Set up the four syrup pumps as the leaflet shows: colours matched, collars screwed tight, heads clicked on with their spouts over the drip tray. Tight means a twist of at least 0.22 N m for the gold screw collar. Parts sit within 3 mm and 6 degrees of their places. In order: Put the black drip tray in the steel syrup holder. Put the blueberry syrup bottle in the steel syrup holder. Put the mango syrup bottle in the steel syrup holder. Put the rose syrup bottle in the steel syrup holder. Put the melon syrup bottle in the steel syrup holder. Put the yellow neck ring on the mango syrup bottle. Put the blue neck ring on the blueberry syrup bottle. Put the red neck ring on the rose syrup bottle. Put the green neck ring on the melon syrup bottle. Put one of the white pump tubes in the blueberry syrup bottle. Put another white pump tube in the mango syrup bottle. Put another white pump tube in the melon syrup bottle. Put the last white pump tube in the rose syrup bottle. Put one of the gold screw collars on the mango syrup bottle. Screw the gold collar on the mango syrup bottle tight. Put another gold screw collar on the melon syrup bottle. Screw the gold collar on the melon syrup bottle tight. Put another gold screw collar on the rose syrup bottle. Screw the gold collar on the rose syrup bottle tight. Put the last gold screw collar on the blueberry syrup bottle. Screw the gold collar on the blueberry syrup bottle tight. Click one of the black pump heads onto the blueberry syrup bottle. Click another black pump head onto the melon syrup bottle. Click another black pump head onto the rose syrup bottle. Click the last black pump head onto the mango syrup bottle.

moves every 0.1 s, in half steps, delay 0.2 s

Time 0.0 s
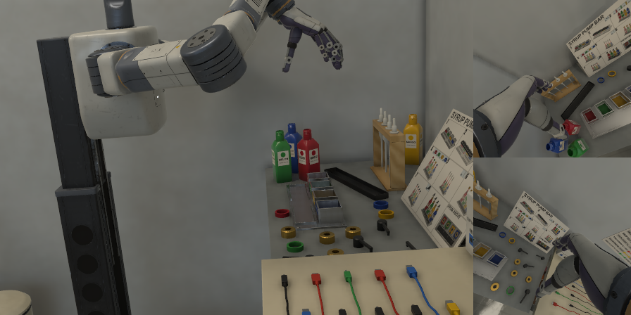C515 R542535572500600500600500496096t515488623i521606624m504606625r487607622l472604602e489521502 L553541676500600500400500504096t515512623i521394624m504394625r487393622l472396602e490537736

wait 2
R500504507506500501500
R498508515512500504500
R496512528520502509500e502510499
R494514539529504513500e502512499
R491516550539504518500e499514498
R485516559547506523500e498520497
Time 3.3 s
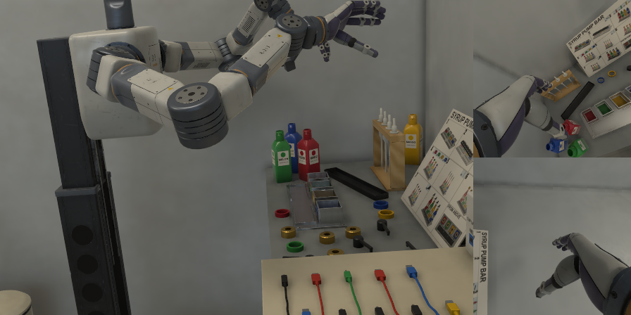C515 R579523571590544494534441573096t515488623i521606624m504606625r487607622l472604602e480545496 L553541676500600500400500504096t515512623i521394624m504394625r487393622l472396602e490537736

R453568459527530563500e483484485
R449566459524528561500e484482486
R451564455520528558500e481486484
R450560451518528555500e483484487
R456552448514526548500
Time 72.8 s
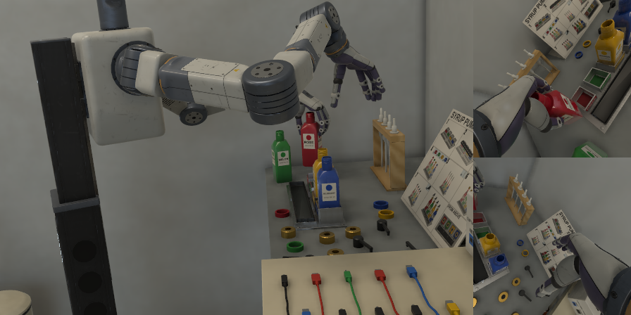C515 R568559585500600500586500551096t515488623i521606624m504606625r487607622l472604602e514538500 L555601687500600501409500542049t516487625i521423625m504423625r488423621l473427609e457577710

L506496456500464500500
L506504461500466500500
L505510462499472498500
L501508476500484500500
hold
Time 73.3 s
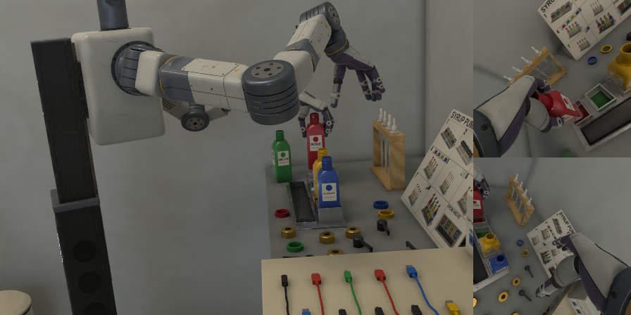C515 R568559584500600500586500551096t515488623i521606624m504606625r487607622l472604602e514538500 L557600676500600500401500514049t516487625i521423625m504423625r488423622l473427609e460581703

L500496500
L500496500
hold
L499500503500502500500
L498504508
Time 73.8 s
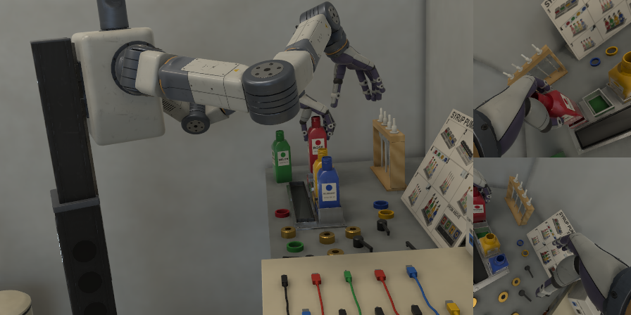C515 R568559585500600500586500551096t515488623i521606624m504606625r487607622l472604602e514538500 L557602672500600500400500504049t516487625i521423625m504423625r488423621l473427609e461582700

L497510511500504500500
L497514507
L499520503t500458487
L500524500
L499532498
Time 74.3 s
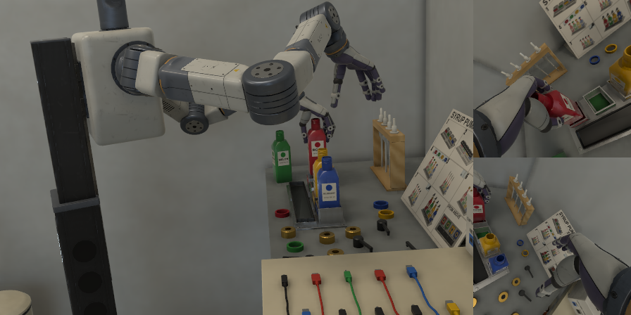C515 R568559585500600500586500551096t515488623i521606624m504606625r487607622l472604602e514538500 L557604674500600500400500506049t516487624i521423625m504423625r488423621l473427609e459583701

L499538498
L500538500
L500532500
L498524501500500500500
L499514498
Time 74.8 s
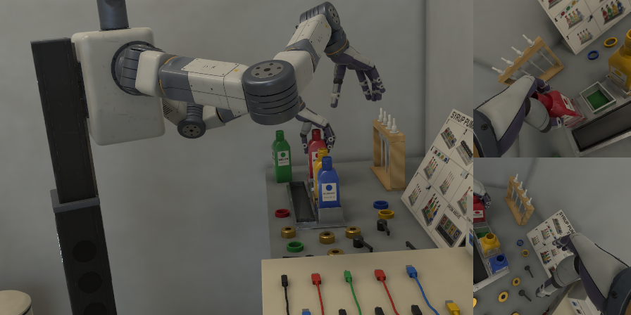C515 R568559584500600500586500551096t515488623i521606624m504606625r487607622l472604602e514538500 L557613674500600500400499506049t515487624i521423625m504423625r488423622l473427609e457586700

L500506500
hold
hold
hold
L501498502
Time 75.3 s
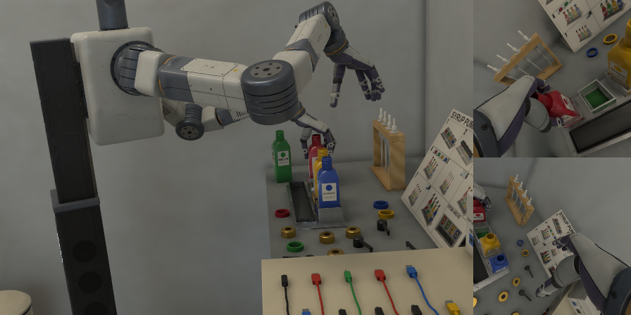C515 R568559584500600500586500551096t515488623i521606624m504606625r487607622l472604602e514538500 L557617674500600500400500506049t514488624i522423625m504423625r488423622l473427609e456587699

hold
hold
hold
L500498500
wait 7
L500500500t501466492i499519496m501511497r501505499
L500502500t500486499i500507499m500504499r500502500
L498506501t500501500i500499500m500499500r500499500l500499500
Lt500503500i500497500m500497500r500497500l500497500
Lt500504499i500495500m500495500r500495500l500494500
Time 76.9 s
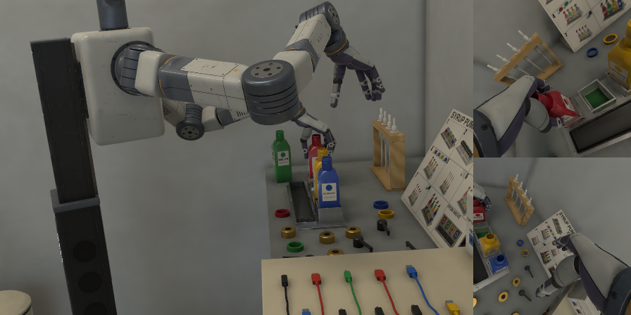C515 R568559584500600500586500551096t515488623i521606624m504606625r487607622l472604602e514538500 L557617674500600500400500506050t515488624i521423625m504423625r488423622l473427609e456587699

Lt500513499i500484500m500485500r500485500l500481499
Lt500516499i500481500m500481500r500483500l500478497
Lt500511500i500486500m500486500r500486500
Li499495500l500493497
Lt500499501
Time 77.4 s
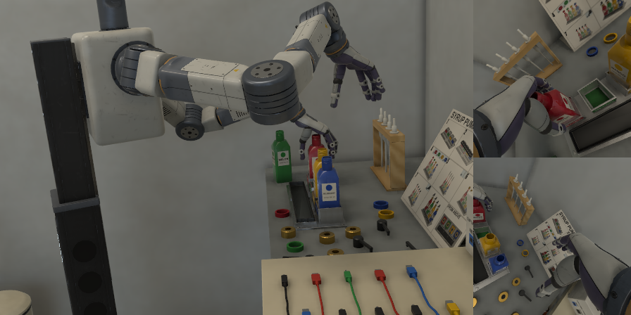C515 R568559584500600500586500551096t515488623i521606624m504606625r487607622l472604602e514538500 L557618674499600500400499506084t515503624i522404626m504405626r488406622l472406607e456587699

hold
Li500501500
L500498500
hold
L500492500
L500468500
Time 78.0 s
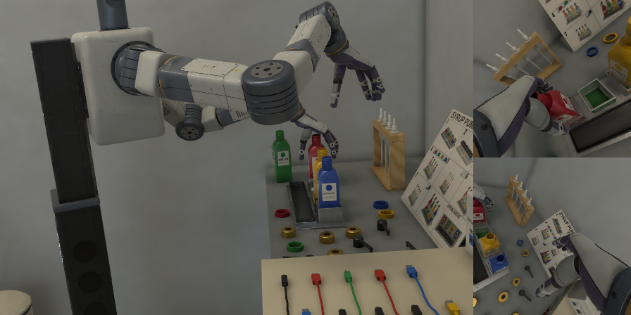C515 R568559584500600500586500551096t515488623i521606624m504606625r487607622l472604602e514538500 L557617674499600500400499506086t514504625i521403626m504402626r487402622l473405607e456587699

L500438500
L500410500m500501500
L498398504500498500500
L477414531500494500500
L449446562498488501500
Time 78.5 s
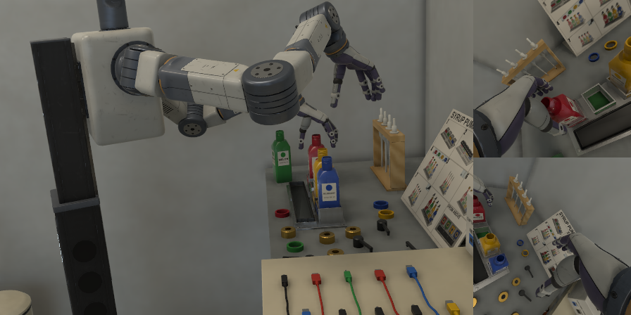C515 R568559584500600500586500551096t515488623i521606624m504606625r487607622l472604602e514538500 L557606674500600500400500506086t514504625i521403626m504402626r487402622l473405607e459584701

L430474584498484501500
L427488590500482500500
L427498590501482502500
L429502587499482503500
L441512572498486501500
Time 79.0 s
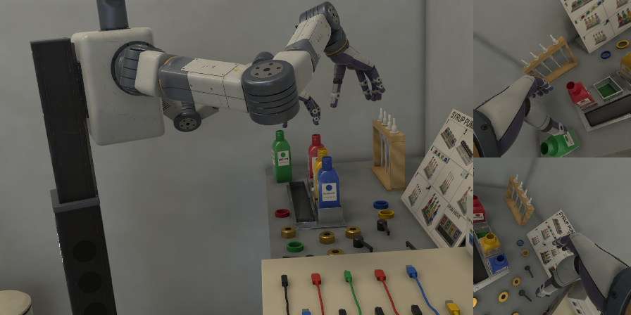C515 R568559584500600500586500551096t515488623i521606624m504606625r487607622l472604602e514538500 L546592687500600500400500496086t514504625i521403626m504403626r488402622l473405607e450582711

L455520556500490500500
L474516530
hold
L500502500
hold
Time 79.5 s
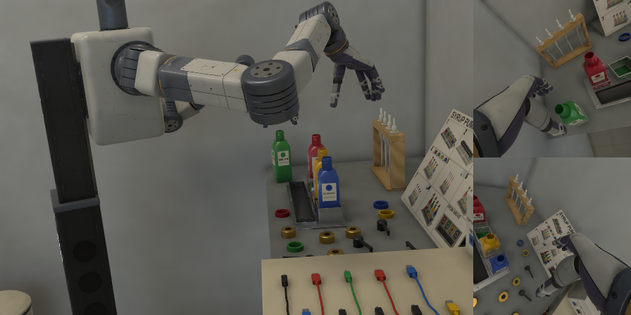C515 R568559585500600500586500551096t515488623i521606624m504606625r487607622l472604602e514538500 L530595706500600499401500484086t514504625i521403626m504403626r488402622l473405607e434583719

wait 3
L500500500
hold
L498500501
hold
hold
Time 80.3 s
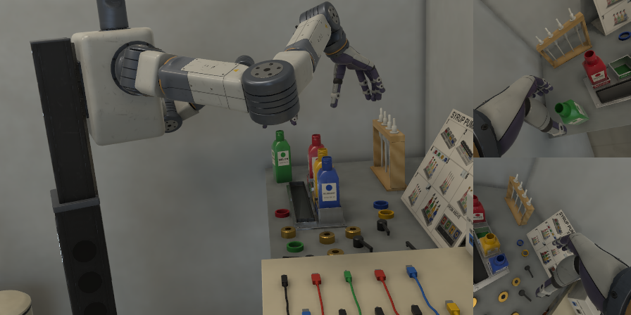C515 R568559584500600500586500551096t515488623i521606624m504606625r487607622l472604602e514538500 L530595706500600499401500484086t514504625i521403626m504403626r488402622l473405607e434583720

L501522497t501496500i500504500m500504500r500504500l500505502
L502544496
L501562497i500504500m500504500r500504500l500506502
L500564500t500497500i500503500m500505500r500504500l500505501
L500568500t500496500i500503500r500504500l499503500
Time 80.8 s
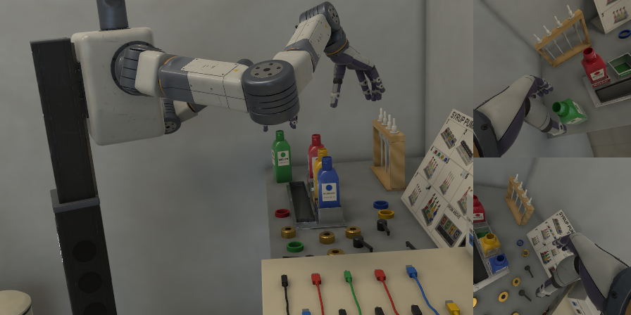C515 R568559584500600500586500551096t515488623i521606624m504606625r487607622l472604602e514538500 L530600706500600500401500484079t515501625i521406626m504406626r488405622l473409609e432585719

L500564500i500504500m500505500r500504500l499500499
L499550498t500497500m500505500r500504500l499498499
L499534498t500497500i500504500m500505500r500505500l499497498
L500518500t500497500i500504500m500505500r500505500l499497498
Lt500497500i500504500m500505500r500505500l499492498
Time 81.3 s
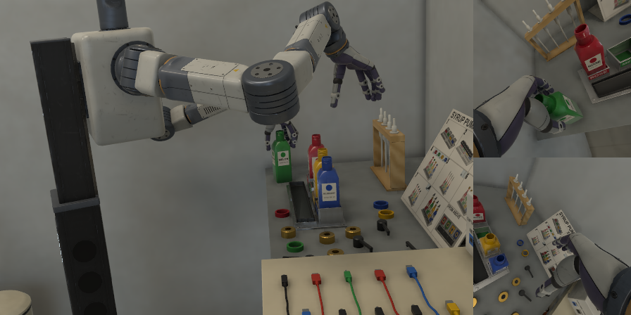C515 R568559584500600500586500551096t515488623i521606624m504606625r487607622l472604602e514538500 L530616706499600499401499484069t515496625i521411626m504413626r488411622l473417611e428589716

L500500500t500496500i500504500m500505500r500505500
Li500504500m500505500r500505500
Lt500496500i500504500m500505500r500505500
Lt500496500i500504500m500500499r500505500
Lt500496500i500505500r500505500
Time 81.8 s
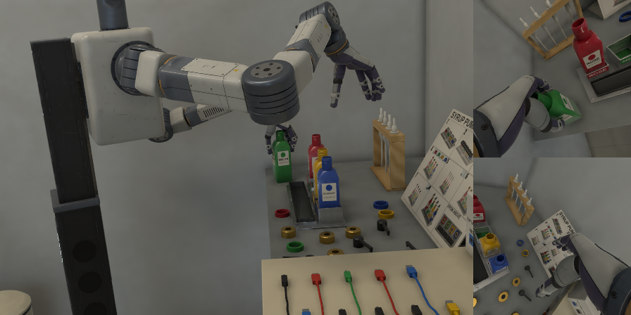C515 R568559584500600500586500551096t515488623i521606624m504606625r487607622l472604602e514538500 L530618706500600500401500484058t515491625i521417626m504419626r488419622l472411609e427590715

Lt500501500i500505500r500500499
Lt500494500i500503500m500502500r500501500
Lt501477496i500510498m500507499r500503499
Lt502462491i500518496m500511498r500505500l500501500
Lt503459488i500522495m500511497r500506499
